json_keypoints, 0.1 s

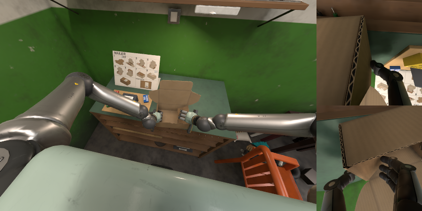R 543 -104 869, 61 27 -74, -9 96 28, 49, tips 0 -35 145, 23 35 147, 0 32 146, -23 32 147. L 531 111 834, 68 -2 -73, 3 100 0, 3, tips 0 9 143, 23 -14 146, 0 -12 146, -23 -10 145. Base. Head 11 54. Camera 125 15 1532, 57 12 -81, 20 -98 0
{"right": {"points": [469.5, -136.6, 958.4, 546.2, -137.1, 859.8, 540.0, -70.8, 879.0], "thumb": [0.0, -35.1, 144.6], "index": [23.0, 34.7, 146.6], "middle": [0.0, 31.9, 146.4], "ring": [-23.0, 31.7, 146.5]}, "left": {"points": [449.6, 113.4, 921.8, 531.6, 122.1, 833.9, 530.9, 98.9, 833.9], "thumb": [0.0, 8.9, 142.9], "index": [23.0, -14.3, 145.5], "middle": [0.0, -12.0, 145.9], "ring": [-23.0, -9.8, 145.5]}, "base": [0.0, 0.0, 0.000], "head": [0.200, 0.949]}

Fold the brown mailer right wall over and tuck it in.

{"right": {"points": [467.0, -125.6, 949.8, 546.3, -137.6, 855.1, 541.0, -74.5, 864.1], "thumb": [0.0, -30.3, 144.2], "index": [23.0, 30.7, 146.6], "middle": [0.0, 30.4, 146.1], "ring": [-23.0, 29.9, 146.6]}, "left": {"points": [446.6, 111.6, 916.0, 528.6, 118.0, 828.0, 527.7, 98.0, 827.9], "thumb": [0.0, -14.7, 129.3], "index": [23.0, -1.2, 140.4], "middle": [0.0, 1.4, 140.2], "ring": [-23.0, 0.7, 140.6]}, "base": [-0.1, -0.1, 0.000]}
